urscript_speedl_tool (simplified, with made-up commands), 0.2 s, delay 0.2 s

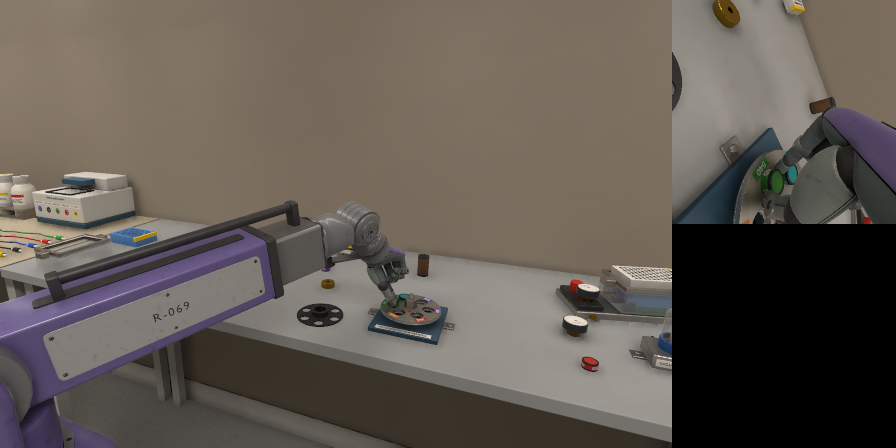R 124 386 803, 39 92 -8, 18 0 98, 6, tips 15 26 122, 16 61 122, 7 33 70, -8 29 64, -17 31 56. Base. Camera 431, 0 27 96, 100 0 0

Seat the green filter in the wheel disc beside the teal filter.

speedl(in_tool([-0.004, 0.000, 0.003, -0.01, 0.00, -0.04]), a=5)
rq_move(241)
set_thumb([-0.008, -0.040, 0.010])
set_index([-0.005, 0.035, 0.005])
set_middle([0.000, 0.000, 0.000])
set_ring([0.002, 0.003, 0.009])
set_little([0.000, 0.000, 0.000])
set_base([0.000, 0.000, 0.00])
